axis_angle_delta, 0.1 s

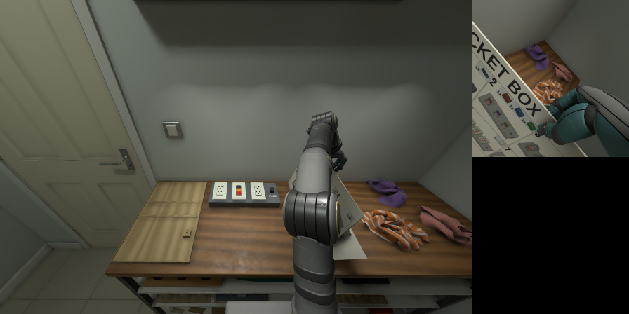R 496 -203 290, 0 9 -100, -2 -100 -9, 0, tips 14 35 104, 21 44 105, 6 44 105. Base. Camera 28 158 676, 82 0 -57, 0 -100 0

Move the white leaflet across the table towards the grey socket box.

position: -0.2 -0.1 0.1; rotation: -0.03 -0.07 1.00 0.2; thumb: 0.4 2.9 -1.7; index: -0.5 -1.6 -0.9; middle: -0.2 -1.6 -1.0
base: 0.0 0.0 0.0
